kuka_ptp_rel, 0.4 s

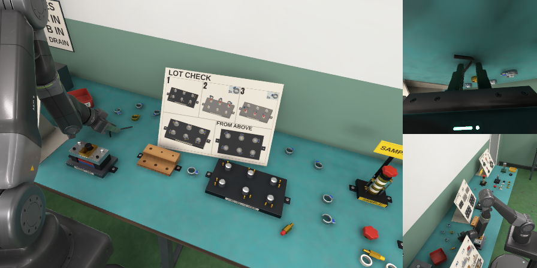R joints -26 58 108 -112 33 -20, 569 154 16, 58 -27 -77, 42 91 0, 22. Torso joints 482. Base. Camera -40 -415 716, 70 23 -68, 36 -93 5

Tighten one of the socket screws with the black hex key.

PTP_REL {A1 -0.17, A2 0.00, A3 -0.05, A4 0.37, A5 0.01, A6 -0.26}
GRIP(0.0)
